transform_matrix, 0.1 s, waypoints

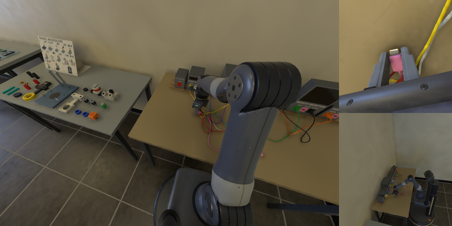R 502 148 21, -1 -1 -100, 97 -26 0, 21. Base. Camera 12 177 593, 58 19 -79, 31 -95 0
matrix: 0.262 0.965 -0.005 0.502 0.965 -0.262 -0.010 0.148 -0.011 -0.002 -1.000 0.021; gripper: 0.021
base: 0.000 0.000 0.000

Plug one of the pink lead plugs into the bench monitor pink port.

matrix: 0.270 0.963 -0.005 0.501 0.963 -0.270 -0.011 0.143 -0.012 -0.002 -1.000 0.021; gripper: 0.000
base: 0.000 0.001 0.000
